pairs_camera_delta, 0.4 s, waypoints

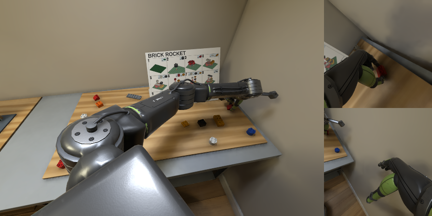R 460 130 168, 0 70 72, 78 -45 44, 96, tips 15 -12 123, 21 106 124, 4 106 125, -13 107 122, -28 104 102. L 400 -12 694, 0 70 72, -24 70 -68, 19, tips 15 -23 124, 15 -70 125, 6 -43 74, -10 -40 66, -21 -39 59. Base. Head 51 46. Camera 524, 0 -70 -72

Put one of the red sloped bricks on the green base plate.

R: position x=+0 y=+0 z=+0 rotation rx=+0.0 ry=+0.1 rz=-0.1 | L: position x=-26 y=-18 z=-21 rotation rx=+0.0 ry=+0.4 rz=-0.4 grip=-18 thumb thumb_x=+0 thumb_y=-12 thumb_z=-2 index index_x=+1 index_y=+12 index_z=-3 middle middle_x=+0 middle_y=+0 middle_z=+0 ring ring_x=+0 ring_y=-1 ring_z=-1 little little_x=+0 little_y=+0 little_z=-1 | base forward=+0 left=+0 turn_left=+0.0
